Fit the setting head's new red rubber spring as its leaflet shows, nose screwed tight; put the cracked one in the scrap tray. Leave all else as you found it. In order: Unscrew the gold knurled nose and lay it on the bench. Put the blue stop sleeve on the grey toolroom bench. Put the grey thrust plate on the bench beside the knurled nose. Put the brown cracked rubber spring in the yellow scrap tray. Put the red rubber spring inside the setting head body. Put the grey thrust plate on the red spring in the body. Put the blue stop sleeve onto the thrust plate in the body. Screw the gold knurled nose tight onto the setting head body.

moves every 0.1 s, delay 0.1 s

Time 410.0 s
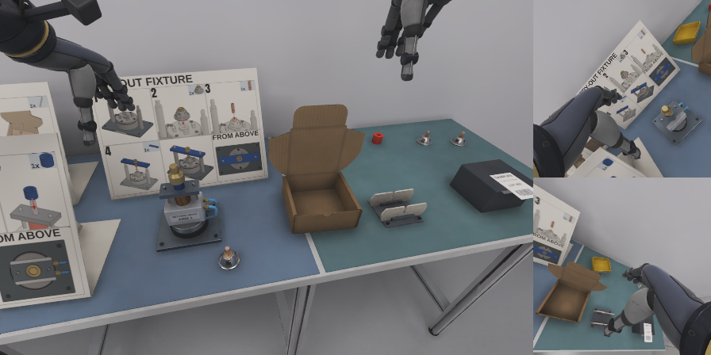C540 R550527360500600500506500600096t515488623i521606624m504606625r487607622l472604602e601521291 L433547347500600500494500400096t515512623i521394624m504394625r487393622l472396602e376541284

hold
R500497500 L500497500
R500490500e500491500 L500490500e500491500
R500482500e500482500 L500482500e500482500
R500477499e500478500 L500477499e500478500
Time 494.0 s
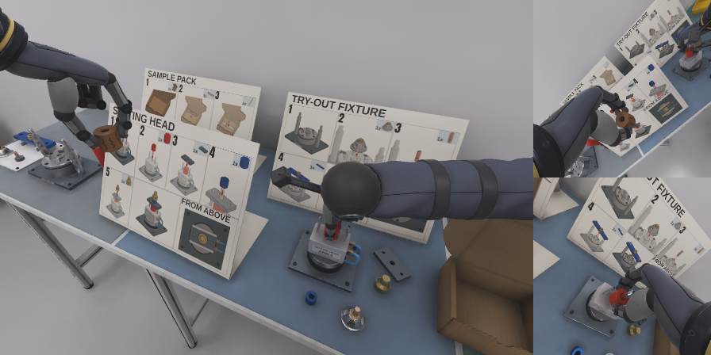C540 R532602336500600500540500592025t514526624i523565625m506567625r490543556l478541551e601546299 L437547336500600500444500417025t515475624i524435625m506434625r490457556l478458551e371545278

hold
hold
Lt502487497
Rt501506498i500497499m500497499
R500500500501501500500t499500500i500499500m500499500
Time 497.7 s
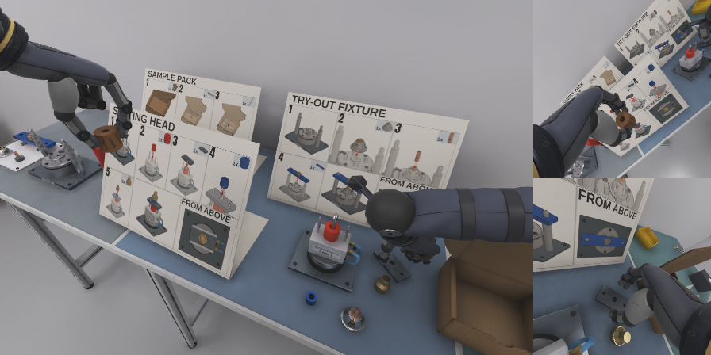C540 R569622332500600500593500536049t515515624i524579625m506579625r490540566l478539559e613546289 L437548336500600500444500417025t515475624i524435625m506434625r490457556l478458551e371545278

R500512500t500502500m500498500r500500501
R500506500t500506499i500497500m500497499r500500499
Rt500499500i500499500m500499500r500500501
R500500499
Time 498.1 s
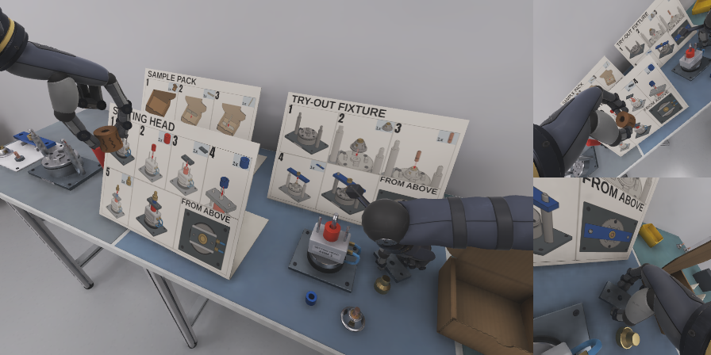C540 R569627332500600500593500536042t515519624i524576625m506576625r490540566l478539559e612549290 L437548336500600500444500417025t515475624i524435625m506434625r490457556l478458551e371545278

Rt500503500i500496500m500496500
Rt500504500m500495500
R500500500i500496500
Rt500500501i500496500m500496500
Rt500499500i500496500m500500501
Rt500501500i500501500m500499500
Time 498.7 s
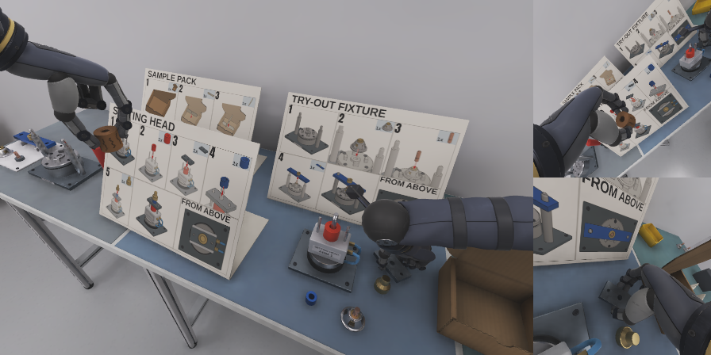C540 R569627332500600500593500536036t515521624i524572625m506572625r490540566l478539559e612549290 L437548336500600500444500417025t515475624i524435625m506434625r490457556l478458551e371545278

Rt501508499i500499500m500497499r500500499
Rt501515497i499496499m500494498r500500497l501501498
Rt501518496i499492498m500492497l501501497
Rr500500497
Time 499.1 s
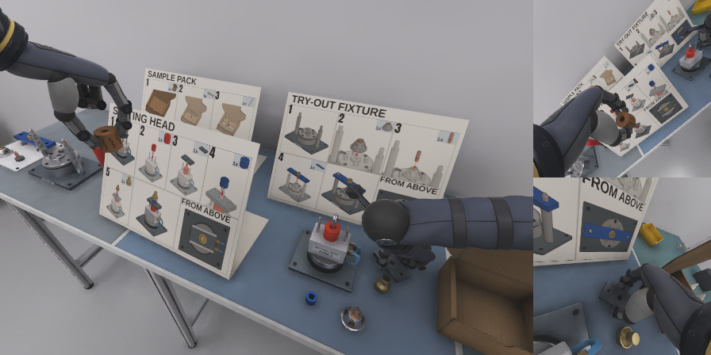C540 R569627332500600500593500536035t515522624i524572625m506571625r490540565l478539559e612549290 L437548336500600500444500417025t515475624i524435625m506434625r490457556l478458551e371545278

Rt501517496i499491498m499491497r500500497l501501498
Rr500500497l501500498
Rr500500497l500500498
Rr500500497l500500498
hold
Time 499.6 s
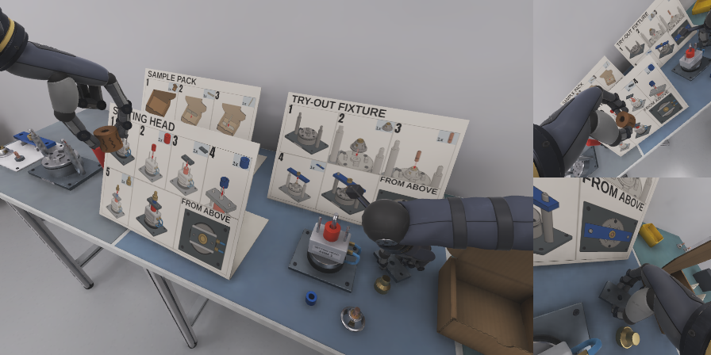C540 R569627332499600500593500536033t515523624i523571625m506571625r490540560l479540554e612549290 L437548336500600500444500417025t515475624i524435625m506434625r490457556l478458551e371545278

R500496500r500501497l500501498
R500488500
R500476500
R499464500r499501499l500501498
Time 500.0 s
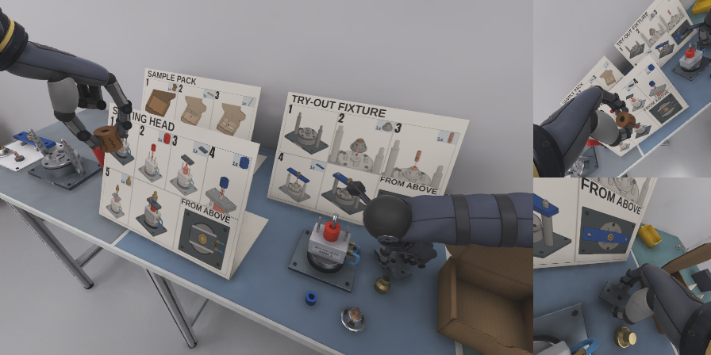C540 R569624332500600500593500536033t515523624i523571625m506571625r490541558l479541552e613548290 L437548336500600500444500417025t515475624i524435625m506434625r490457556l478458551e371545277

R494457500500496499500
R487456501500490499500
R481459502500486500500r500501499e497476498
R478462503500483500500
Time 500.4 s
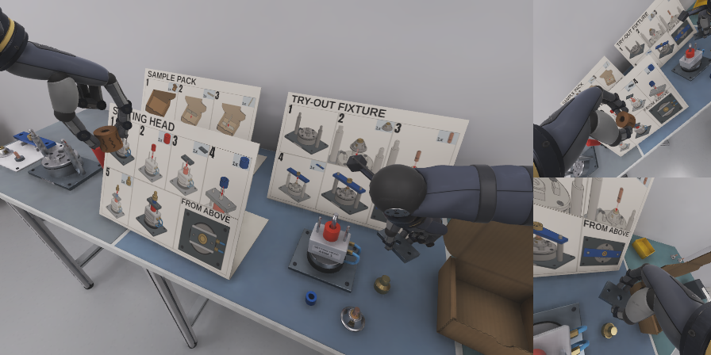C540 R566606333500600501589500545033t515523624i523571625m506571625r490542557l478542551e613540288 L437548336500600500444500417025t515475624i524435625m506434625r490457556l478458551e371545278

R477464502500482500500
R477465502500482500500
R476467503500482500500
R474471503499482500500
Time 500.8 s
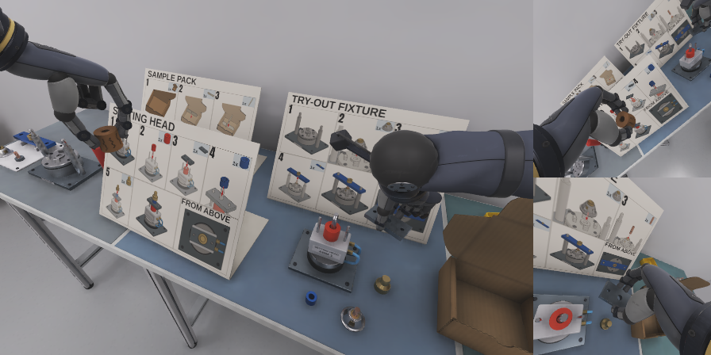C540 R555590334500600500574500567033t515523624i523571625m506571625r490542556l478542551e611532287 L437548336500600500444500417025t515475624i524435625m506434625r490457556l478458551e371545278

R471477503500482500500
R466485504500482500500 Lt503487497m500506498
R465492504500483500500
R466497504500485501500
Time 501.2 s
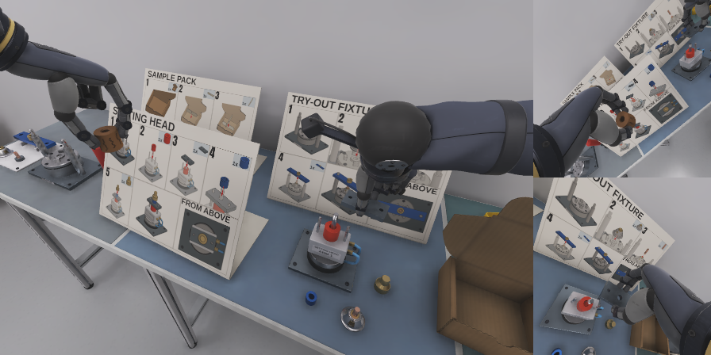C540 R542582335501600500553500585033t515523624i523571625m506571625r490542556l478542551e606527290 L437548336500600500444500417025t516475624i524435625m507434625r490457556l478458551e371545278

R474504503500489501500
R485513501500493500500e492502507
R495514500
hold
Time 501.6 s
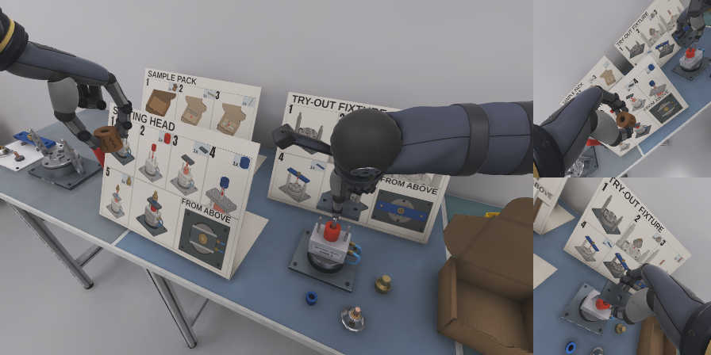C540 R532586336501600500540500592033t515523624i523571625m506571625r490542556l478542551e600527295 L437548336500600500444500417025t517475624i524435625m507435625r490457556l478458551e371545278

Rt500517496r500501500 Lt500487497
hold
hold
R500503500500500501500
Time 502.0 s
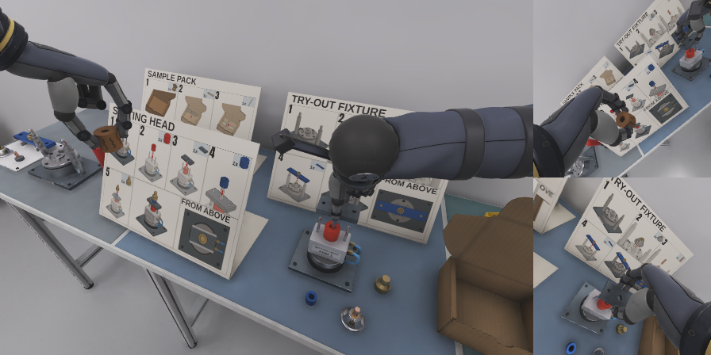C540 R532586336500600500540500592033t514523624i523571625m506571625r490543556l478542551e600527295 L437547336500600500444500417025t516475624i524435625m507435625r490457556l478458551e371545278

R499507500500499501500
R500508500
R500508500
R500510500
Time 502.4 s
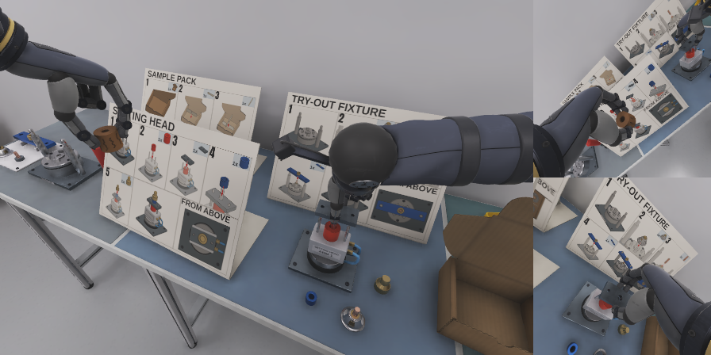C540 R532589336500600500539500592033t514523624i523570625m506571625r490543556l478542551e601529295 L437547336500600500444500417025t516475624i524435625m507435625r490457556l478458551e371545278

R500512500
R500511500
R500510499
R500511500
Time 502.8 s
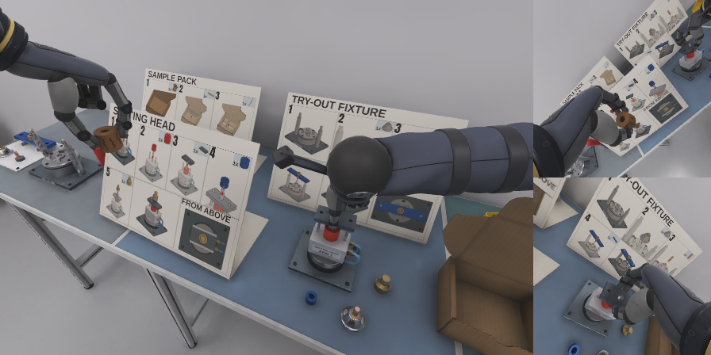C540 R532594337500600500540500592033t514522624i523570625m506571625r490543556l478542551e601531296 L437547336500600500444500417025t516475624i524435625m507435625r490457556l478458551e371545278

R500507501
R500506500
R500506499
R501504500
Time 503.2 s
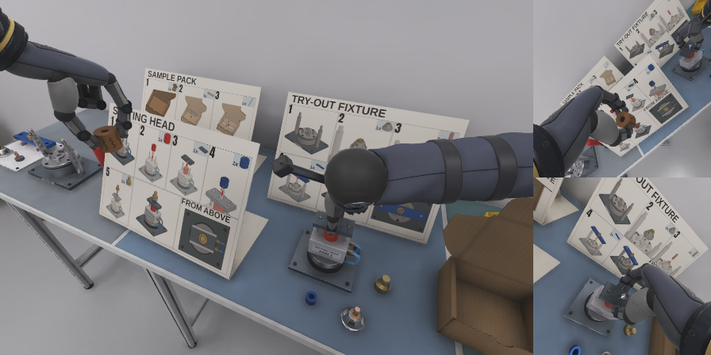C540 R532597336500600500540500592033t514522624i523570625m506570625r490543556l478542551e600533297 L437547336500600500444500417025t516475624i524435625m507435625r490457556l478458551e371545278

hold
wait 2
R500500500t501509498i500496499m500496499
R500500500500499500500t499500500i500499500m500499500
R500500500500498500500t500498500i500502500m500502500
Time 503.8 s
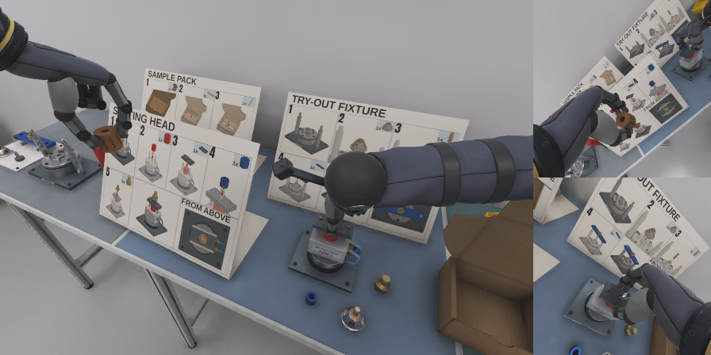C540 R532598336500600500540500592033t514522624i523570625m506570625r490543556l478542551e600534297 L437547336500600500444500417025t516475624i524435625m507435625r490457556l478458551e371545278

Rt500498500i500503500m500503500
R500495499500499500500t500497500i500504500m500504500
R500488499t500494500i500506500m500506500r500499502l500499501
R500479500t500495500m500505500r500500504l501498505
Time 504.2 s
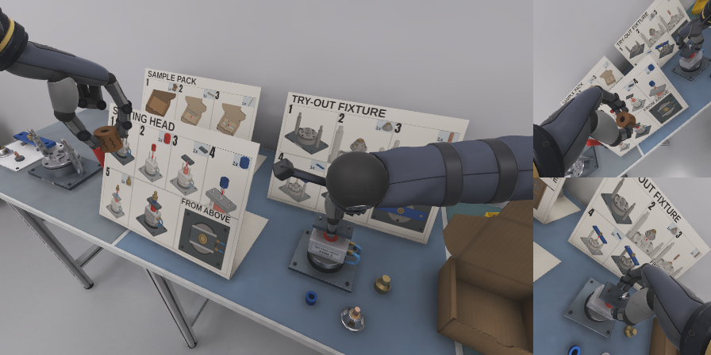C540 R532597336500600500538500593040t514519624i523574625m506574625r490543556l478542551e601532296 L437548336500600500444500417025t516475624i524435625m507435625r490457556l478458551e371545278

R499472499t501505500i500496500m500496500r500497510l501497509
R496469492500499500500t501508499i500497500m500497500r500498508
R492472483500498500500t501505500i500498500
R487485470500496499500t500503500i500499500m500499500
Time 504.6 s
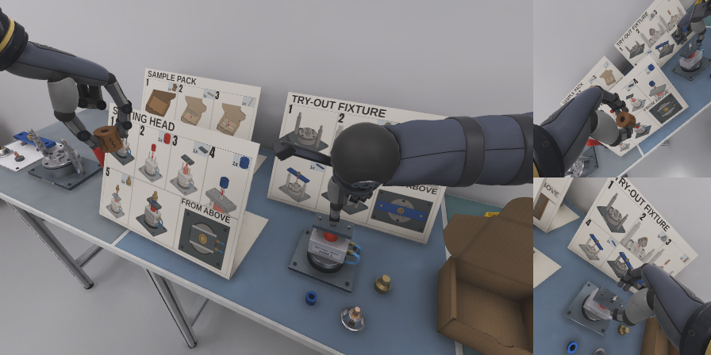C540 R531585334499600500537500593037t515521624i523573625m506573625r490540565l479539559e601526294 L437548336500600500444500417025t516475624i524435625m507435625r490457556l478458551e371545278

R482501462500494500500t500508499i500496500m500496499r500500498l500501499e490491503
R483520466500493500500t500501500i500499500m500499500r500500501l500501500
R487535473500492500500t501507499i500496500m500496500r500500499l500501499
R491543480499492500500t500496501i500500501m501500501r500500501l500500501
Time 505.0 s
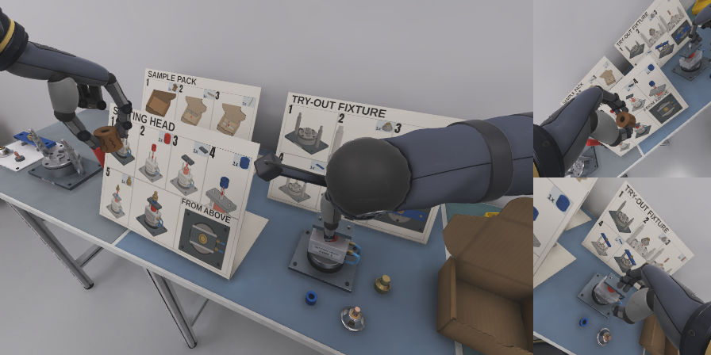C540 R525586321500600501529499596030t515526624i523571625m506571624r490540565l479539559e598525296 L437548336500600500444500417025t516475624i524435625m507435625r490457556l478458551e371545278

R493545485499492500500
R495544488500493500500i500501500
R495541489500494500500m500501500
R497533494
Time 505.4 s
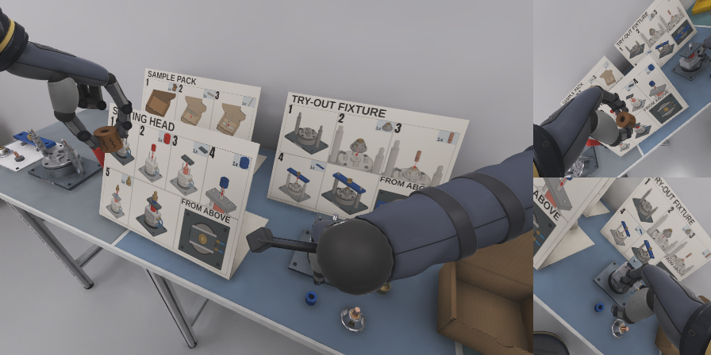C540 R521608313500600500517500599033t515523625i523571626m507571625r490540566l478539560e593538303 L437548336500600500444500417025t516475624i524435625m507435625r490457556l478458551e371545278

R499524498
R500512499
hold
R500500500
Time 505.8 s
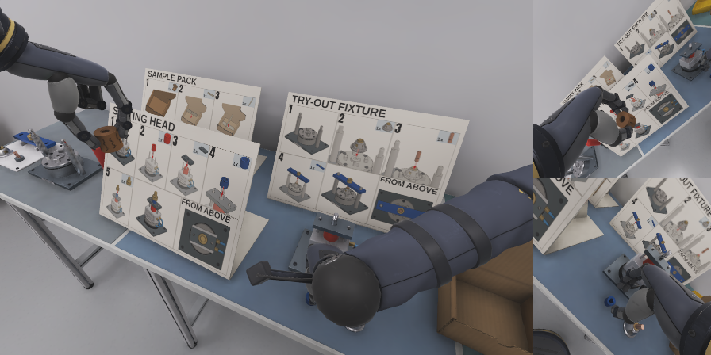C540 R521616312500600500515500599034t515522625i523571625m507571625r490540566l478539560e591542304 L437548336500600500444500417025t516475624i524435625m507435625r490457556l478458551e371545278

Lt500487497i499506499
hold
hold
R501506500
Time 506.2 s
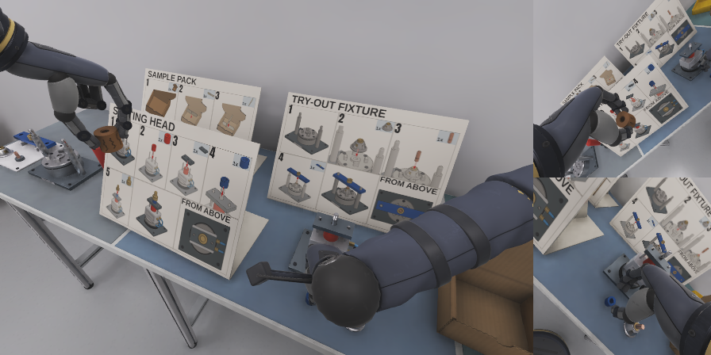C540 R521616312500600500516500599034t515522625i523571625m507571625r490540566l478539560e591542304 L437548336500600500444500417025t516475624i524435626m507435625r490457556l478458551e371545278

R501512499
R500517499
R500519500t500502500
R500517500t500506499i500498500m500498500l500500499
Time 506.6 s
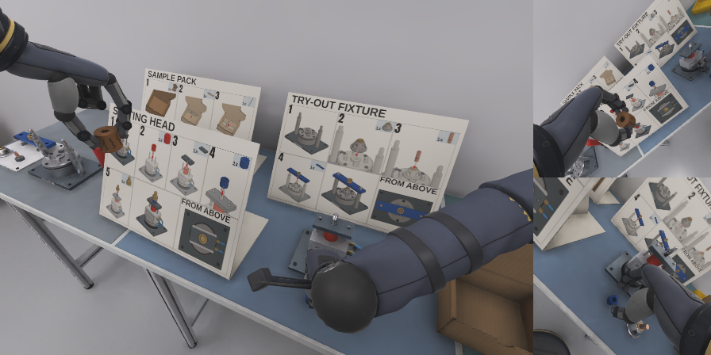C540 R521621312500600500516500599034t515522625i523571625m507572625r490540566l478539560e591546305 L437548336500600500444500417025t516475624i524435626m507434625r490457556l478458551e371545278

R500512500t500502500l501500500
Rt500505499m500498499
R500501500t500498500m500499500
hold
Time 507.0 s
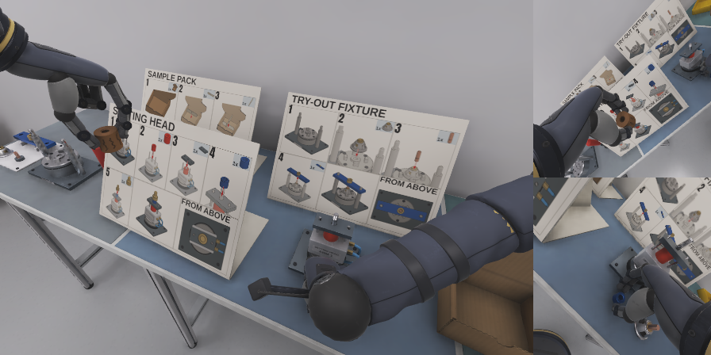C540 R521626312500600500516500599028t515527624i523569625m506569625r490540566l479539560e590549305 L437548336500600500444500417025t516475624i524435626m507434625r490457556l478458551e371545278

Rt500503500i500495500m500496500
Rt500504500m500495500
Ri500495500m500495500
Rt500504500i500495500m500495500
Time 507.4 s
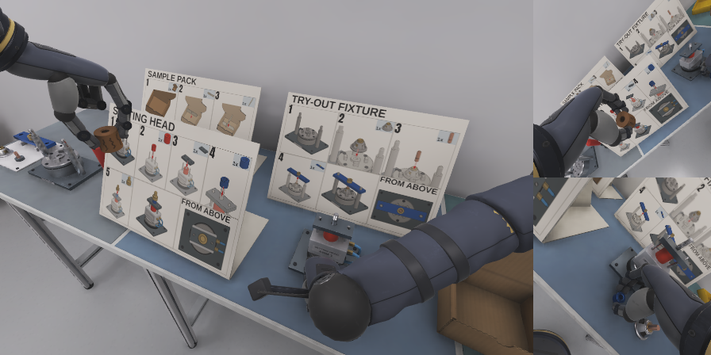C540 R521626312500600500516500599022t515528624i523565625m506565625r490540566l479539560e590549305 L437548336500600500444500417025t516475624i524435626m507434625r490457556l478458551e371545278

Ri500495500m500495500
Rt500503500i500495500m500495500
Rt500499500i500499500m500499500
Rt500505499i500499499m500499499l500500499
Rt501510497i500497498m500497498r500500497l500500498
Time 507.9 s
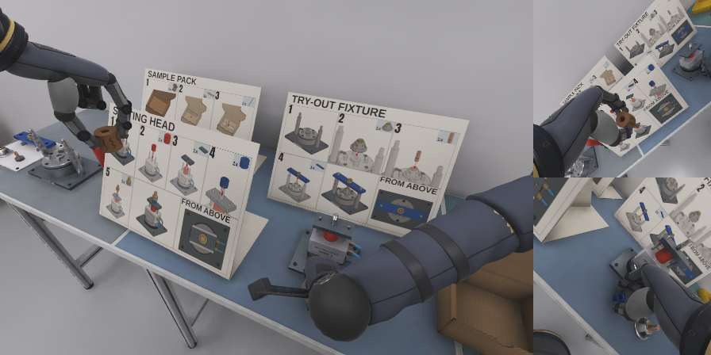C540 R521626312500600500516500599017t515529625i523561626m507561626r490540566l479539560e590549305 L437548336500600500444500417025t516475624i524435626m507434625r490457556l478458551e371545278

Rt501513496i499495498m499495497l500500497
Rt501511497r500500497
Rr500500497l501500497
Rr500500497
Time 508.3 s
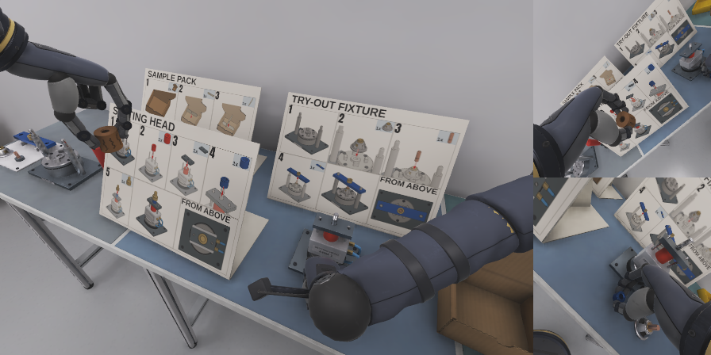C540 R521626312500600500516500599015t516532624i523561625m506562625r490540563l479539557e590549305 L437548336500600500444500417025t516475624i524435626m507434625r490457556l478458551e371545278

Ri499494499l501501498
Rm500495499r500500497l500500498
R500496500
R500488500t500510497r500501497l500500498
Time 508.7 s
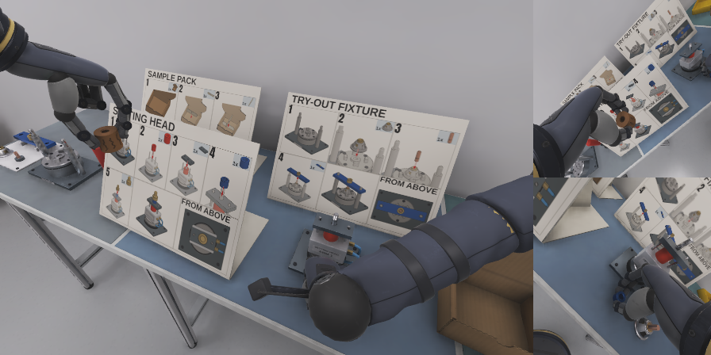C540 R521626312500600500516500599015t516532624i523561626m506561625r490540560l479540554e590549305 L437548336500600500444500417025t516475624i524435626m507434625r490457556l478458551e371545278

R500476500
R500463500e507472495
R502454503500501501500r499501499l500501499e508466490
R504450507500504500500
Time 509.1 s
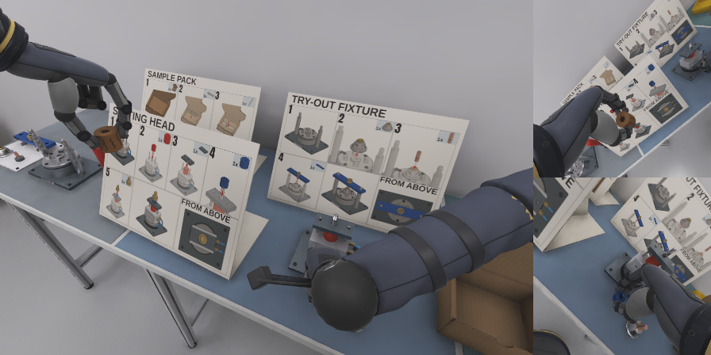C540 R521616312500600500516500599014t515532624i523561626m506561625r491541557l479540552e591543304 L437548336500600500444500417025t516475624i524435626m507434625r490457556l478458551e371545277

R506449511500507500500
R507449514500508500500r500501499l500501499
R509452519499508500500
R512458526499509500500
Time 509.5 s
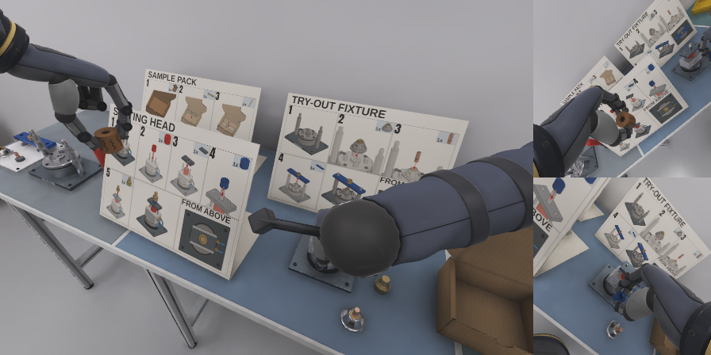C540 R523594317500600501524499597014t515532624i523561626m506561625r490542557l478541552e596529298 L437548336500600500444500417025t516475624i524435626m507434625r490457556l478458551e371545277

R516471534500509500500
R520486540500509500500
R517501534500507500500
R510513520
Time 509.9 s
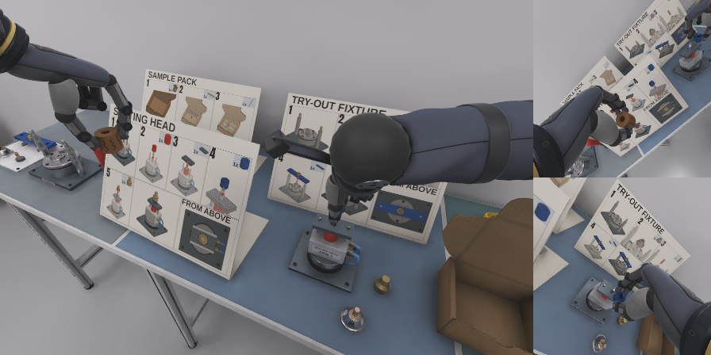C540 R530581331499600500537501593014t515532624i523561626m506561625r490542556l478542551e600525294 L437548336500600500444500417025t516475624i524435626m507434625r490457556l478458551e371545278

R504515508501501499500
hold
hold
hold
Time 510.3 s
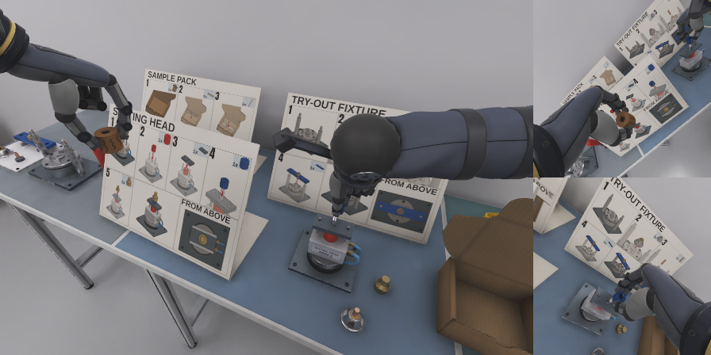C540 R532586336500600500540500592014t515532624i523561626m506561625r490542556l478542551e601528295 L437548336500600500444500417025t516475624i524435626m507434625r490457556l478458551e371545277

hold
R500504500 Lt502487498i499506498
R499508500
R499510499
